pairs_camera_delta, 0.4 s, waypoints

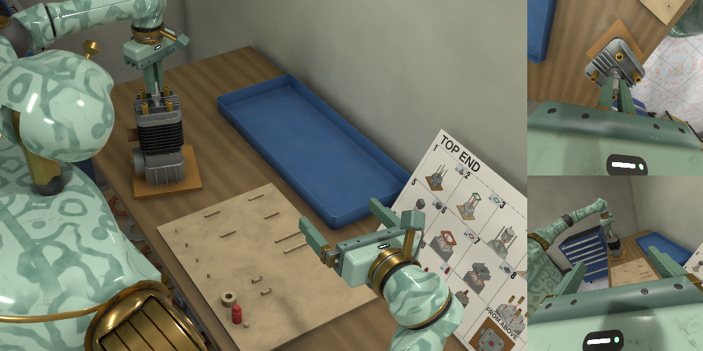R 115 61 1052, -44 -52 74, 90 -21 38, 110. L -243 -200 1582, 0 77 64, -66 48 -58, 10. Base. Camera 1109, -1 -77 -64

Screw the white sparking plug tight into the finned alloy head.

R: position x=+0 y=+0 z=+0 rotation rx=+0.1 ry=-0.3 rz=-0.2 | L: position x=+0 y=+9 z=+8 rotation rx=+0.0 ry=+0.4 rz=-0.5 grip=-3 | base forward=+0 left=-1 turn_left=+0.0
